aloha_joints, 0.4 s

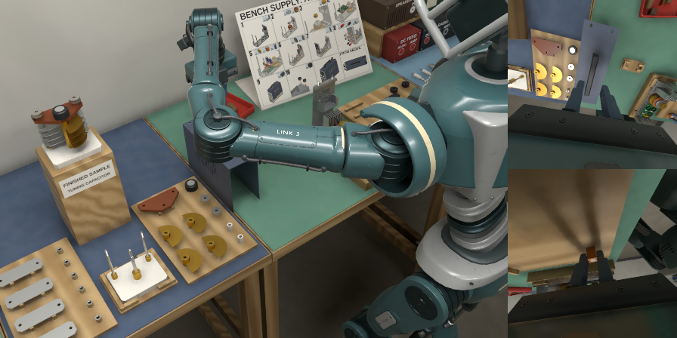R joints 64 72 -94 123 -78 46 -61, 312 -172 23, -8 61 -79, -99 -12 0, 17. L joints 100 54 -85 86 95 -103 32, 502 330 242, 0 0 -100, 0 -100 0, 30. Torso joints 442. Base. Camera -458 839 1001, 63 -40 -67, -57 -82 -4
[1.743, 0.945, -1.485, 1.494, 1.655, -1.804, 0.566, 0.28, 1.118, 1.263, -1.639, 2.147, -1.368, 0.811, -1.065, 0.16, 0.442, 0.000, 0.000, 0.000]

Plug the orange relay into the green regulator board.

[1.743, 0.946, -1.485, 1.494, 1.655, -1.804, 0.566, 0.28, 1.120, 1.267, -1.636, 2.152, -1.366, 0.815, -1.064, 0.00, 0.442, 0.000, 0.000, 0.000]
